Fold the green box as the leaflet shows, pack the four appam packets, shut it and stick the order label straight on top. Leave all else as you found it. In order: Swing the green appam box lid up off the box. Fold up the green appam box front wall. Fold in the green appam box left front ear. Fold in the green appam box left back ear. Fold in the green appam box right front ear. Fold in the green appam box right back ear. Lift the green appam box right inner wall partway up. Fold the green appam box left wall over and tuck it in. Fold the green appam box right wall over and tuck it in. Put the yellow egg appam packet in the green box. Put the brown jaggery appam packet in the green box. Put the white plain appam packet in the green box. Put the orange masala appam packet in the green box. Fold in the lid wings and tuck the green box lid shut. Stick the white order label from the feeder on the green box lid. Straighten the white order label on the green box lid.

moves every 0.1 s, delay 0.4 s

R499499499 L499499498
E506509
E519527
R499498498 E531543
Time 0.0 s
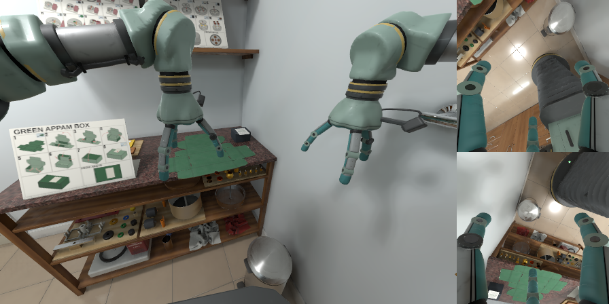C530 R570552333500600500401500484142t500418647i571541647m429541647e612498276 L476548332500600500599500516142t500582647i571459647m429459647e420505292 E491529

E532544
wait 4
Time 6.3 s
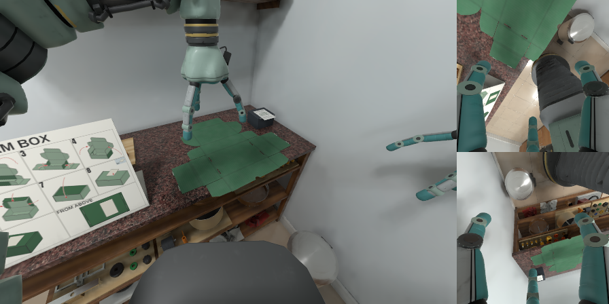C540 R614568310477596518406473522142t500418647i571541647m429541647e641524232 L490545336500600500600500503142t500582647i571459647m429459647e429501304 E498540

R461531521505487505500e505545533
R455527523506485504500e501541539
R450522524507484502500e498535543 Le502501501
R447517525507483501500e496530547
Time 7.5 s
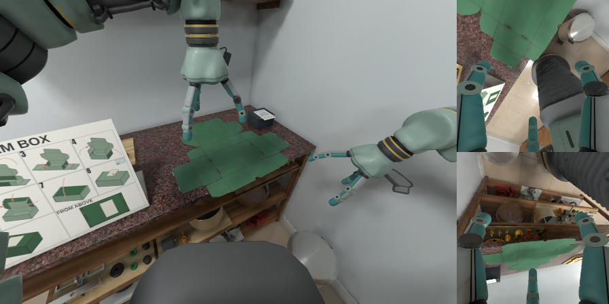C540 R578593328458589518411462476142t500418647i571541647m429541647e643558259 L490545336500600500600500503142t500582647i571459647m429459647e429501304 E498540

R463490509510484489500e479470535
R467490507510485488500e478469532
R472490506510487488500e479468527
R477490504509488488500e479468523
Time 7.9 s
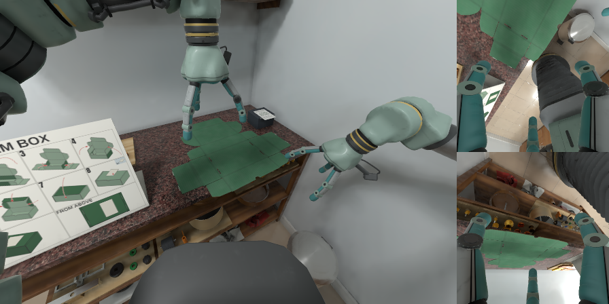C540 R564591333462590520414474455142t500418647i571541647m429541647e637554274 L490545336500600500600500503142t500582647i571459647m429459647e429501303 E498540

R481490503509489488500e480468519
R485491503508490488500e481469516
R488491503508492489500e482471513
R490492502507493490500e484473510
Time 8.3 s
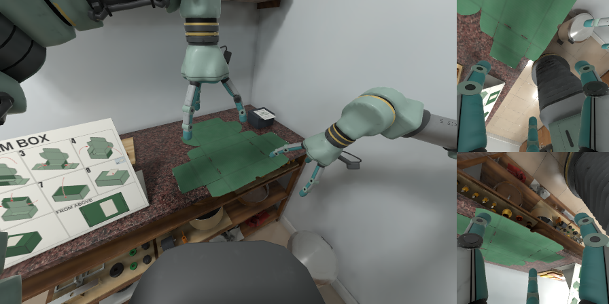C540 R554589336470592524421490440142t500418647i571541647m429541647e631544284 L490544336500600500600500503142t500582647i571459647m429459647e429500303 E498540

R492492501506494491500e485476508
R494493501505495492500e487479506
R496493501504496493500e489483505
R497495501503497495500e491486503
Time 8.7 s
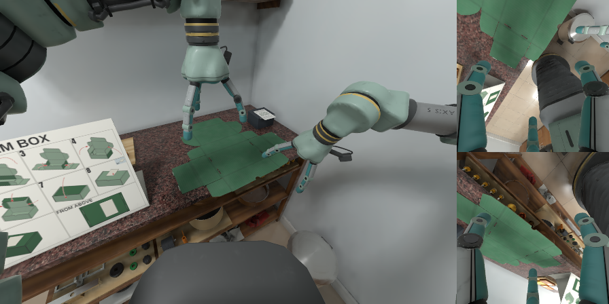C540 R550586337479593529427505432142t500418647i571541647m429541647e626534289 L490545336500600500600500503142t500582647i571459647m429459647e429500303 E498540

R498495500502498496500
hold
R499498499501499498500
hold
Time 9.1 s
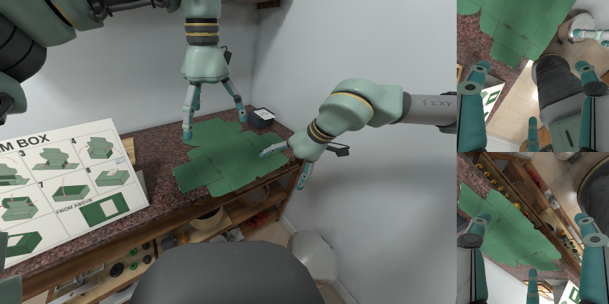C540 R548584338486593533432515429142t500418647i571541647m429541647e622527291 L490545336500600500600500503142t500582647i571459647m429459647e429500303 E498540

hold
R499498499
hold
hold
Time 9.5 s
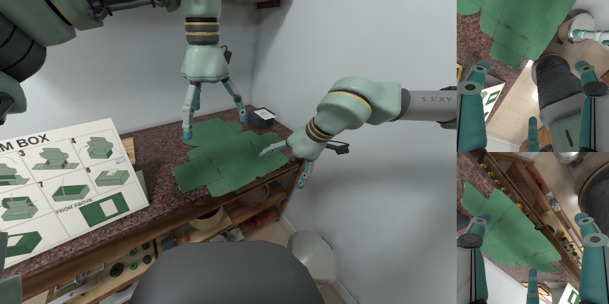C540 R548584339488593535433518428142t500418647i571541647m429541647e620524291 L490544336500600500600500503142t500582647i571459647m429459647e429500303 E498540

hold
hold
R498498498
R498497498
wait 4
R499496499 L499497499
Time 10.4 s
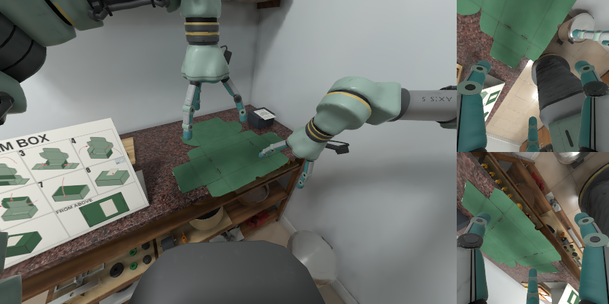C540 R548583338488593535434518428142t500418647i571541647m429541647e620524291 L490544336500600500600500503142t500582647i571459647m429459647e429500303 E498540

R499491499e500493501 L499491499e501494502
R499483499e500485501 L499483498e501486502
R499474499e500477501 L499474498e501477501
R499467498e499472500 L498467498e502471500
R499466498e499471501 L498467498e502470500
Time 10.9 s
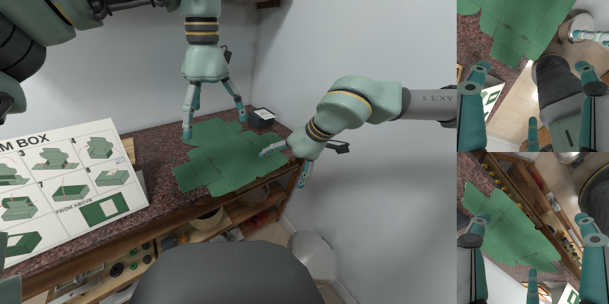C540 R548583338488593535434518428142t500418647i571541647m429541647e620524291 L490544336500600500600500503142t500582647i571459647m429459647e429500303 E498540

R499467499e499471501 L499467499e502470500
R499468499e499471501 L499469499e502471501
R499470499e499472501 L499470499e502472502
R499470499e499472501 L499471499e501473502
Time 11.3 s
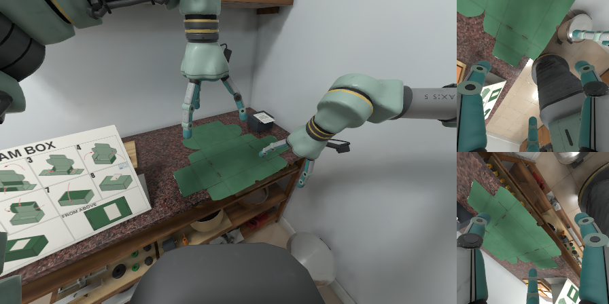C540 R548582338488593535434518428142t500418647i571541647m429541647e620525291 L490543336500600500600500503142t500582647i571459647m429459647e429501303 E498540

R499471499e499472501 L499471498e501473502
R499471499e499473502 L499471498e501473502
R499473499e499473502 L499473498e500474502
R499478499e500477503 L499478499e499478504
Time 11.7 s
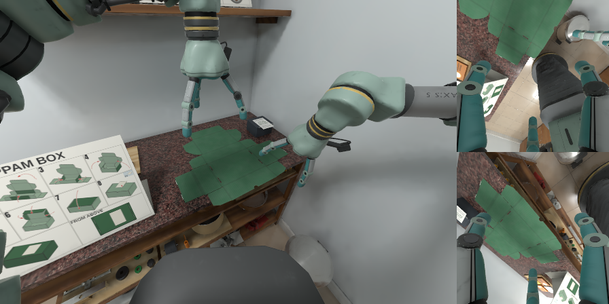C540 R548581338488593535434518428142t500418647i571541647m429541647e620524291 L490543336500600500600500503142t500582647i571459647m429459647e430501303 E498540

Re500486503
hold
hold
hold
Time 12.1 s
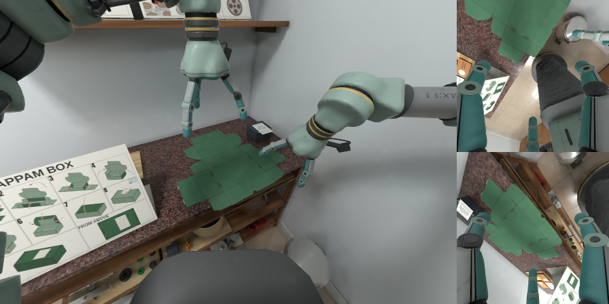C540 R548582338488593535434518428142t500418647i571541647m429541647e620524291 L490543336500600500600500503142t500582647i571459647m429459647e430501303 E498540

hold
hold
B503500499
B511500496
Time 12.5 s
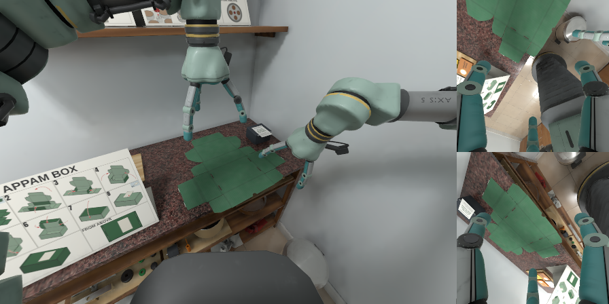C540 R548584338488593535434518428142t500418647i571541647m429541647e620524291 L490545336500600500600500503142t500582647i571459647m429459647e429501303 E498540

R499498500 B522500491
B532500486
B540500482
B545500481
B546500481
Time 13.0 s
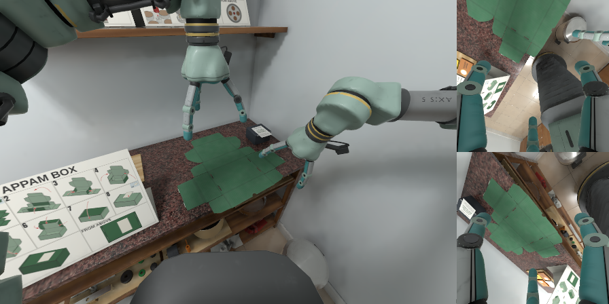C540 R548583339488593535434519428142t500418647i571541647m429541647e620524293 L490544336500600500600500503142t500582647i571459647m429459647e429501305 E498540

R499497496 L499497495 B543500482
B536500484
B527500488
B516500493
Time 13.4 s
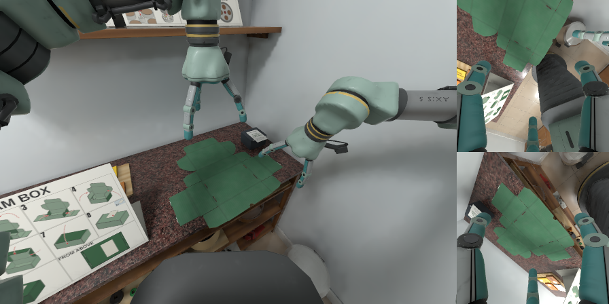C540 R548584339488593535434518428142t500418647i571541647m429541647e620524292 L490545337500600500600500503142t500582647i571459647m429459647e430501304 E498540

hold
hold
hold
hold
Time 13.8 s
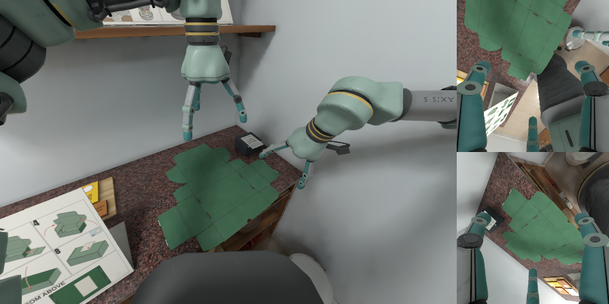C541 R548584337488593535434518428142t500418647i571541647m429541647e620524289 L490545335500600499600500503142t500582647i571459647m429459647e429500301 E498540

hold
hold
hold
hold
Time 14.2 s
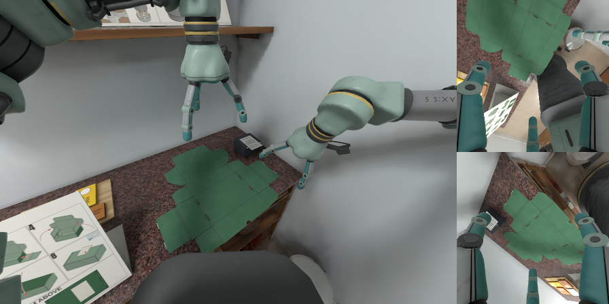C540 R548583338488593535434519428142t500418647i571541647m429541647e620524291 L490544335500600500600500503142t500582647i571459647m429459647e429500303 E498540

hold
hold
hold
hold
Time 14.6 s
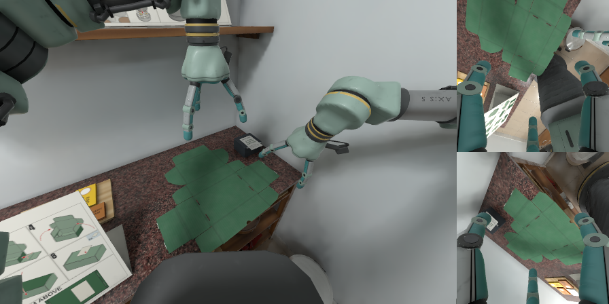C540 R548584338488593535434518428142t500418647i571541647m429541647e620524291 L490545336500600500600500503142t500582647i571459647m429459647e429501303 E498540

E501502
E505515
E513536
E519553
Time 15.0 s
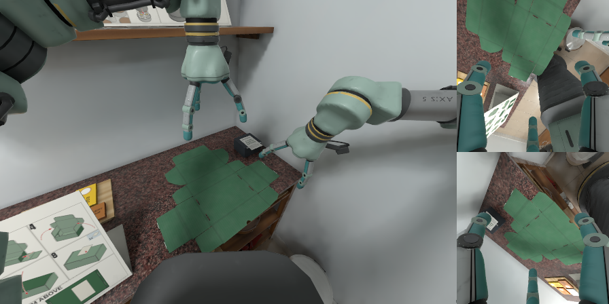C540 R548583338488593535434519428142t500418647i571541647m429541647e620524292 L490544336500600500600500503142t500582647i571459647m429459647e429501303 E498540

E519553
hold
hold
hold
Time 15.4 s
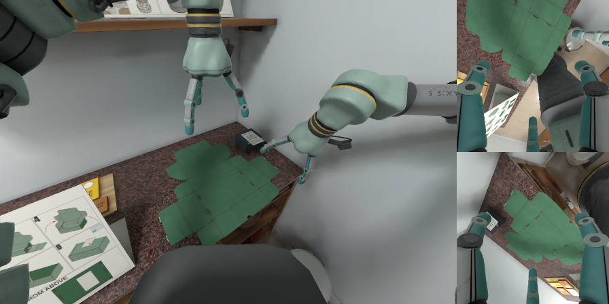C543 R550582338488593535432518429142t500418647i571541647m429541647e621523290 L492544337500600500600500501142t500582647i571459647m429459647e430500305 E499543

hold
hold
hold
hold
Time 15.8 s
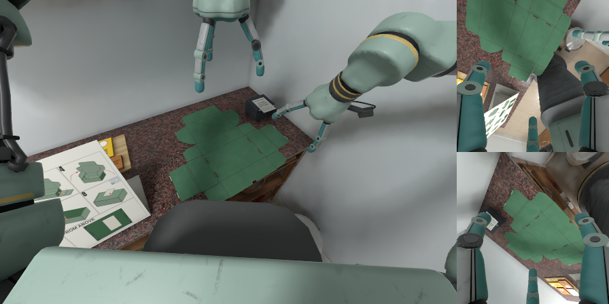C553 R556579337491593536428518433142t500418647i571541647m429541647e624520284 L498540339500600500600500495142t500582647i571459647m429459647e435496312 E503553

Lt500497502i498501501m502501501
Lt500473509i489505505m510506505
Lt500440509i470515510m529517510
Lt500415496i451524508m547528508
Lt500413475i453523504m545527504
Li469515500m530518500
Lt500473483m514508499
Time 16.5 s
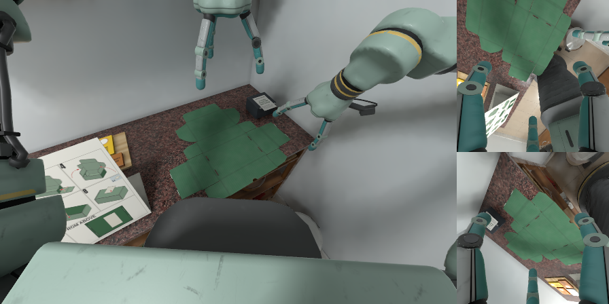C554 R557579337491593536428518433142t500418647i571541647m429541647e625520284 L499540339500600500600500495139t500575650i568460648m431460648e435496312 E503554

Lt500494495i494503499m506503499
Lt500503502i495504494m506503494
Lt500519512i496506479m506503480
Lt500527513i500505463m503501462
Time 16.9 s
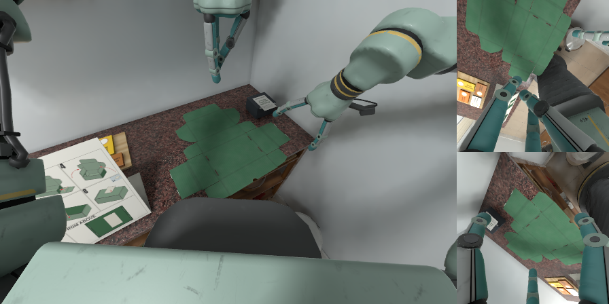C554 R557579337491593536428518433142t500418647i571541647m429541647e625520284 L499540339500600500600500495034t500475637i520484657m478488657e435496312 E503554

Lt500524511i507500463m495497463
Lt500520509i506496472
Lt500513506i499498484m499496486
Lt500505501i503498497m497497494
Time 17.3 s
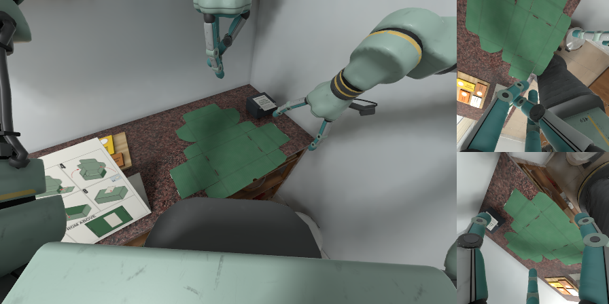C554 R557579337491593536428518433142t500418647i571541647m429541647e625520284 L499540339500600500600500495017t500474636i508491649m490495649e435496312 E503554

Li502499498
Lm499499497
Lt500501501i501499498e502493495
Le503486490
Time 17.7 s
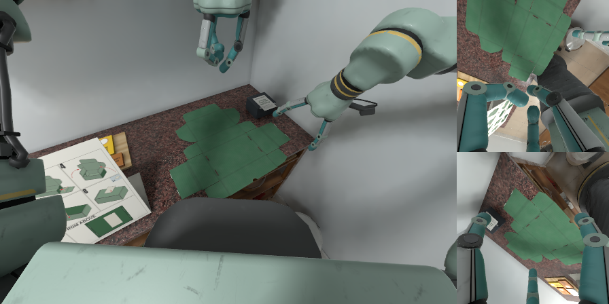C554 R557579337491593536428518433142t500418647i571541647m429541647e625520284 L499540339500600500600500495007t500498646i515492610m486492612e435496312 E503554

Le505481485
Le505481485
hold
hold
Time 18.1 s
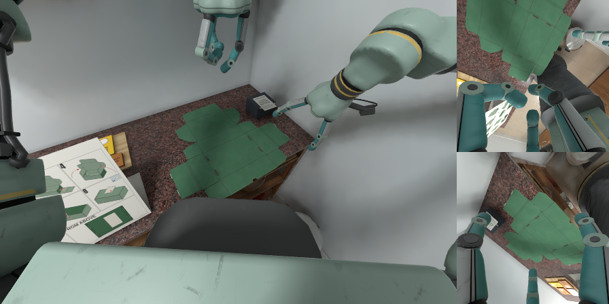C554 R557579337491593536428518433142t500418647i571541647m429541647e625520284 L499540339500600500600500495009t500500646i516491608m484491608e435496311 E503554

hold
hold
hold
hold
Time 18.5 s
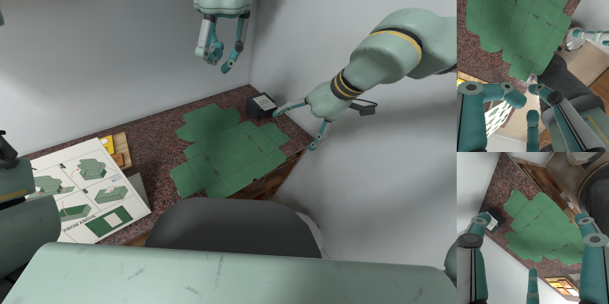C554 R557579337491593536428518433142t500418647i571541647m429541647e625520284 L499540339500600500600500495009t500500647i517490608m484491608e436490307 E503554

hold
R493511514503491499500t500508500i493496500m507496500 L486522500503484498500
R486523531505481497500t500512500i490494500m510494500 L474545501506469496500
R480535545507474496500t500511500i490494500m510494500 L462566503508456495500
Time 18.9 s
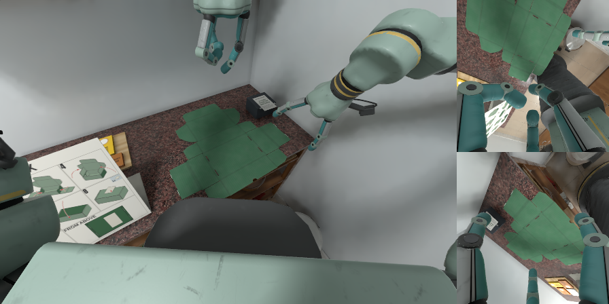C554 R557579337491593536428518433142t500418647i571541647m429541647e625520284 L499540339500600500600500495009t500500647i517490608m484491608e437489306 E503554

R477539551508471495500t500508499i491495499m509495499 L458574503509451494500
R477540552509470496500t500506500i491495500m509495500 L458576503510449494500
R478540551509469496500t500505500i490495500m509495500 L460576501510448494500
R479540551509469496500t500506500i490494500m510494500e478529530 L461575500510448493500
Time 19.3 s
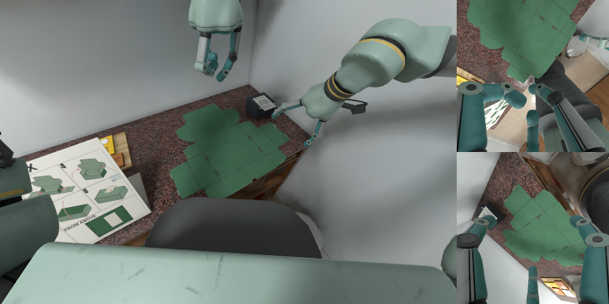C554 R554583343488592537436521426128t500428647i562536647m438536647e623522287 L494548340501600504599498513009t500500647i517490608m484491608e431492308 E503554

R479540551509469496500t500507500i490494500m510494500e473527531 L461575501510447493500
R479541552509469496500t500508500i490494500m510494500e472530530 L460575502510447493500
R478540553509469496500t500508500i496498500m504498500 L460576502510447494500
R478540553509469496500t500508500i496498500m504498500 L460576502510448494500
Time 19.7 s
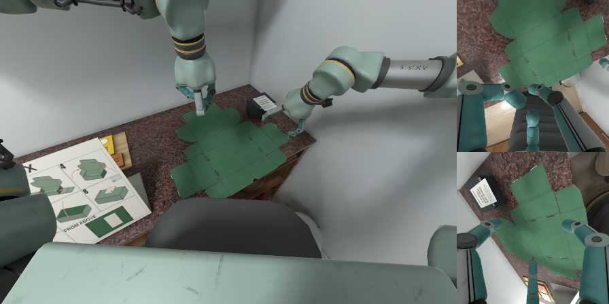C554 R548596358480590539463530412106t500436647i551530647m448530647e619530296 L482572342502599515578489561009t500500647i517490608m484491608e416504311 E503554

R478540553510469496500t500508500i497498500m503498500 L461576502510448494500
R479540552510469496500t500504500i500499500m501500500 L461576503510448494500
R479541551510470496500t500507500i487492498m513492498 L462576503510449494500e489559507
R481544546508474497500t500503500i499499500m501499500 L465577503509453495500e493561506
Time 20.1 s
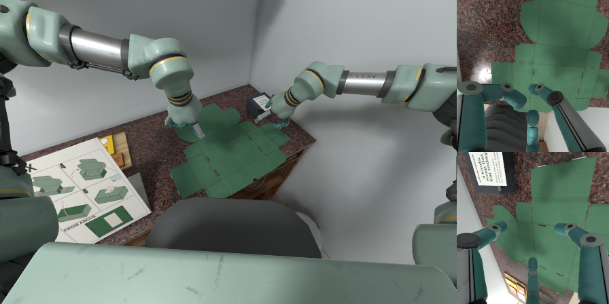C554 R541609375471588538496539408085t500446647i542524647m458524647e610538305 L469596343497597526532477592009t500500647i517490608m484491608e406517313 E503554

R484546538507478497500t500509499i490495498m510494498 L470574502508460496500e498559505
R490535524505486498500t500501500i505503501m495503501 L480555501506473497500e499544503
R495520511 L489531499
R499507502502497500500
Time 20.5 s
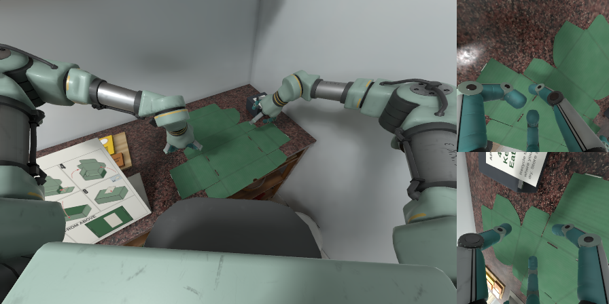C554 R534621391462586535527546416069t500454647i535520646m465520646e598550314 L457620345487594531478467592009t500500647i517490608m484491608e401535316 E503554

R500500499
hold
hold
hold
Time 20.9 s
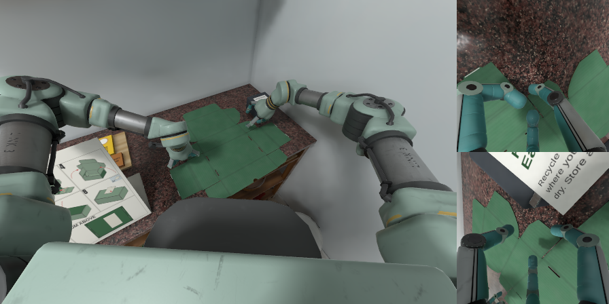C554 R531632399459585533541549423071t500456647i538522647m462522647e586562318 L451637345481593532452463579009t500500647i517490608m484491608e400549317 E503554

hold
hold
L501498498
R502498498 L501497498
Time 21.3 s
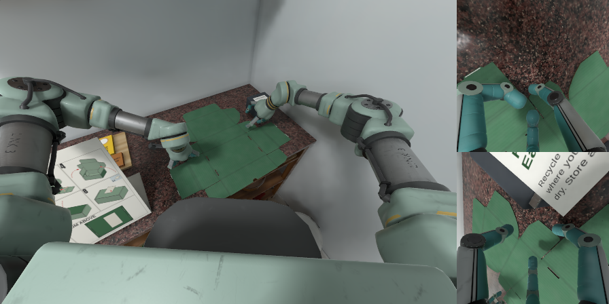C554 R531632400458585533542550424074t500456647i539522647m461522647e585563319 L450637345481593532451463579009t500500647i517490608m484491608e400550317 E503554

hold
R501498498
hold
hold
hold
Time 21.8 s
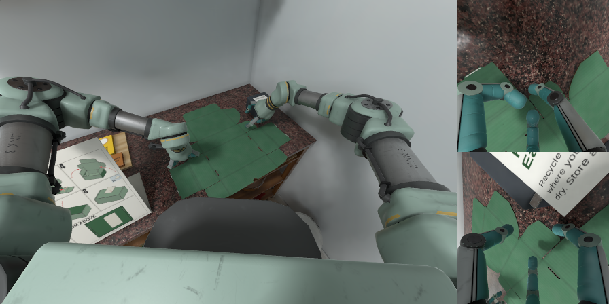C554 R531632400458585533541550424074t500456647i539522647m461522647e585563319 L451637345481593532451463579009t500500647i517490608m484491608e400550317 E503554

hold
R500500498 L500501499
R500502498 L500503499
R500504498 L500505499
R500505498 L500505498
R500505498 L500505498
R500505498 L501505498
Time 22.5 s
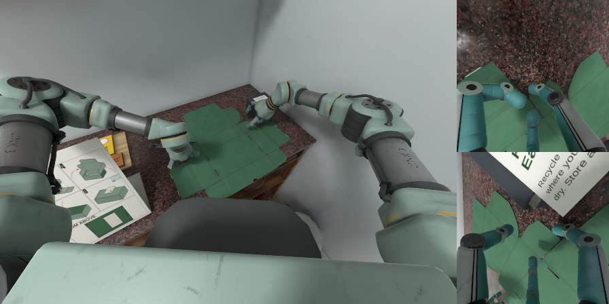C554 R531632400458585533541550424074t500456647i539522647m461522647e586563318 L451637345481593532451463579009t500500647i517490608m484491608e400550317 E503554

R500505498 L501505499
R500505498 L501505499
R500506498 L500505499
R500498498i501501500 L500498499
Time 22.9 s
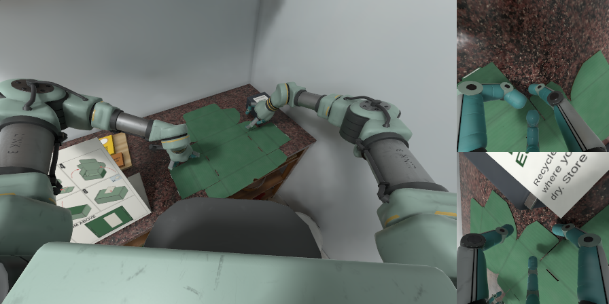C554 R531634399459585533541550424074t500456647i539522647m461522647e585564318 L451638345481593532451463579009t500500647i517490608m484491608e400551317 E503554

Ri501502500
R499497499
Ri501503500
hold
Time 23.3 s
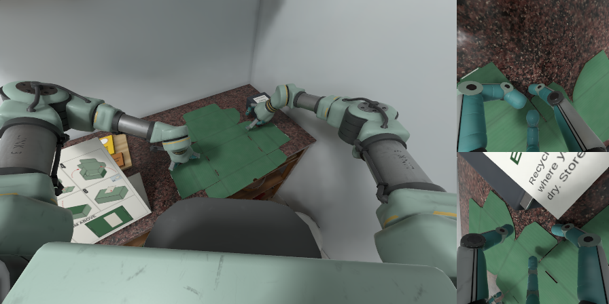C554 R531636400459585533541550424073t500456647i538521646m461522647e585565319 L451640345481593532451462579009t500500647i517490608m484491608e401552318 E503554

hold
R501500492i501502501 L505500496
R502501485500500501500 L510502493500499500500
R505501478 L514502489
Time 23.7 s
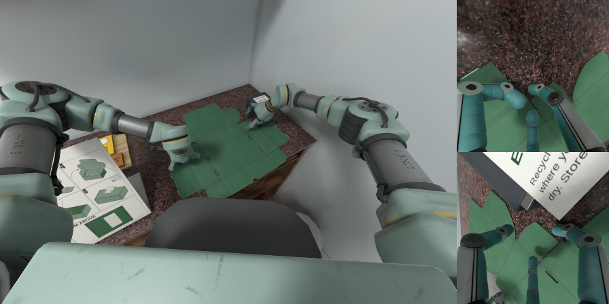C554 R531635400459585533542550424073t500455647i539522646m461522647e585565318 L451640345481593532451463579009t500500647i517490608m484491608e401552317 E503554

R509501473 L516502485500500501500
R514501470500501501500 L518502480
R519501467499502500500i502504501 L519502475500502500500t500497498
R521501465499502500500i502506500 L520502471500503500500t500495497
R522501463499502500500 L520502468
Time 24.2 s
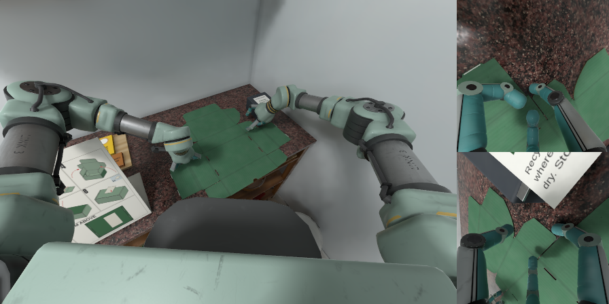C554 R531635397458585533541550424073t500455647i539521647m461522647e588564317 L453640344480593532451462579010t500502648i517490608m484491608e402553318 E503554

R522501463499502500500i501507500 L520501468499503500500t500494497
R522501464499503501500 L520501469t500494497
R516501473i500507501 L514501477499502500500t500495497
L509501486
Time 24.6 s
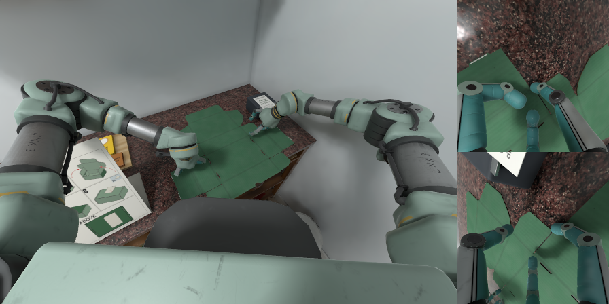C554 R536635388459584534540550424073t500455647i539520647m461522647e599562313 L458640338480592533452462579011t500503648i517490608m484491608e407554321 E503554

Ri500508501
R500501495499500500500i500508500 Lt500497499
hold
Lt500498500
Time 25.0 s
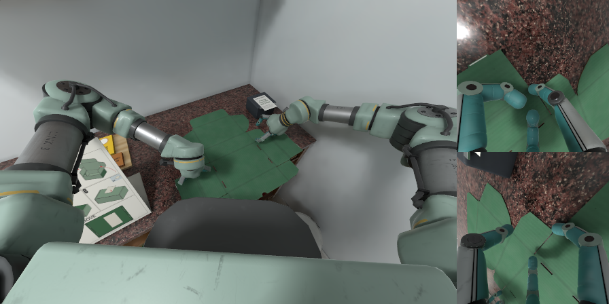C554 R543635378459584535538551423074t500455647i540521646m461522647e609559307 L464640329481592533454462580010t500499646i517490608m484491608e413555324 E503554

Ri499508500
R500497497 L501496498
R500488497 L500485499e499487500
R506484494496507499500 L501470508
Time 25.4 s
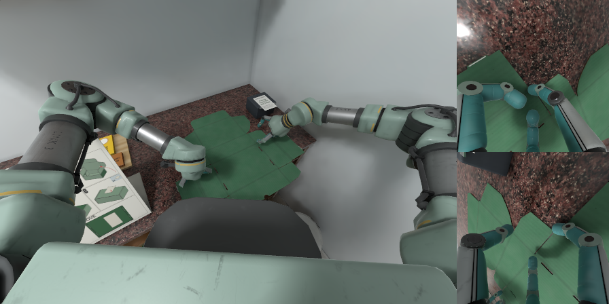C554 R544635377459584535538551423074t500455647i540522646m461522647e610559306 L464640328481592533454462580010t500499646i517490608m484491608e414556324 E503554

R518486488489520497500 L501455527t500501500
R531494481482533494500i500497501 L502446544t500502501
R539500477477542492500i500494500 L502442556
R543503476475545491500i500494500 L502440561
